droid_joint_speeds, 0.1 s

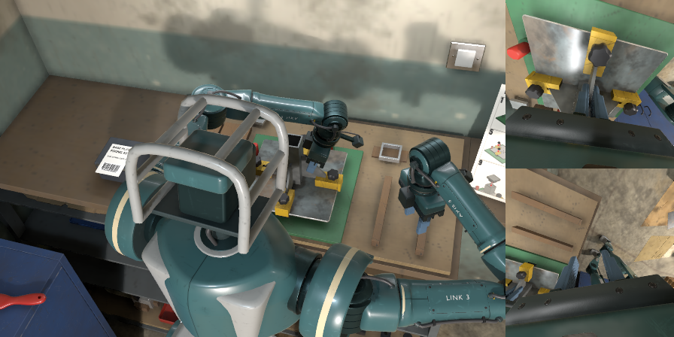R joints 78 64 -61 123 -84 108 103, 364 -268 222, 0 0 -100, -70 -71 0, 44. L joints 95 6 -106 72 -84 93 -15, 495 45 114, -6 27 -96, -98 -19 0, 6. Torso joints 482. Base. Camera -409 -383 1280, 54 37 -76, 47 -88 -9

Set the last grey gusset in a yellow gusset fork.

[0.00, 0.00, 0.00, 0.00, 0.00, 0.00, 0.00, 0.60, -0.03, 0.00, -0.02, 0.01, -0.02, -0.03, 0.02, 1.00, 0.000, 0.000, 0.000, 0.00]
